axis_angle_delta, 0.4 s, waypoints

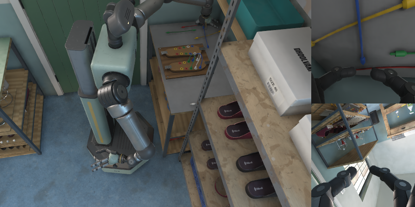R -78 -310 567, -99 9 -7, -11 -95 30, 22, tips 0 -21 145, 23 103 129, 0 19 147, -23 103 129. L 580 700 834, 12 39 -91, -99 2 -13, 22, tips 0 21 129, 23 -100 131, 0 -19 131, -23 -100 131. Base. Camera 279 -859 2089, -1 54 -84, 100 8 4

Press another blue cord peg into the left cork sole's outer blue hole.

right position: 0.0 0.0 0.0; rotation: 0.99 -0.11 0.00 0.1; thumb: 0.0 0.0 0.0; index: 0.0 0.0 0.0; middle: 0.0 0.0 0.0; ring: 0.0 0.0 0.0
left position: 0.7 2.7 -3.5; rotation: -0.03 0.26 0.97 8.4; gripper: 2.2; thumb: 0.0 0.0 0.0; index: 0.0 -0.4 -0.3; middle: 0.0 0.0 0.0; ring: 0.0 -0.4 -0.3
base: 0.0 0.0 0.0
